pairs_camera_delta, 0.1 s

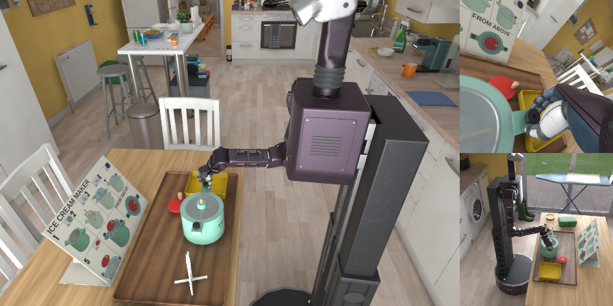R -100 129 1244, 2 83 56, -66 -41 63, 23, tips 12 20 105, 20 57 105, 5 55 105, -8 34 55, -18 33 50. Base. Camera 956, -2 -83 -56

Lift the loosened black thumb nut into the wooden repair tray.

position x=+1 y=+0 z=+0 rotation rx=-0.2 ry=-8.3 rz=-5.6 grip=-17 thumb thumb_x=+1 thumb_y=+15 thumb_z=-4 index index_x=-1 index_y=-4 index_z=-1 middle middle_x=+0 middle_y=-5 middle_z=-2 ring ring_x=+0 ring_y=+0 ring_z=-2 little little_x=+0 little_y=+0 little_z=-2 | base forward=+0 left=+0 turn_left=+0.0
